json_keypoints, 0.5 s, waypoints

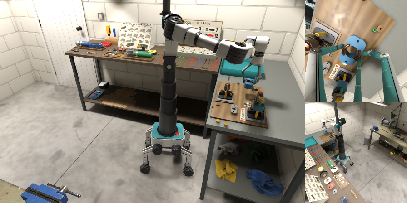R 597 -105 968, 0 0 -100, 96 -27 0, 42, tips 0 -48 199, 6 16 195, -6 16 195. Base. Camera 22 -1445 1658, -9 83 -54, 100 9 -2
{"arm": {"points": [596.8, -105.1, 1087.5, 567.3, -96.6, 967.4, 627.2, -113.2, 967.6], "thumb": [0.0, -48.3, 198.6], "index": [6.3, 15.8, 195.1], "middle": [-6.1, 15.9, 195.2]}, "base": [0.0, 0.0, 0.000]}

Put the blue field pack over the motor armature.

{"arm": {"points": [502.9, -120.0, 1187.2, 479.5, -113.4, 1067.3, 525.7, -126.1, 1067.2], "thumb": [0.0, -7.0, 189.8], "index": [15.0, -12.7, 191.4], "middle": [-14.8, -12.6, 191.4]}, "base": [0.1, 0.0, 0.000]}
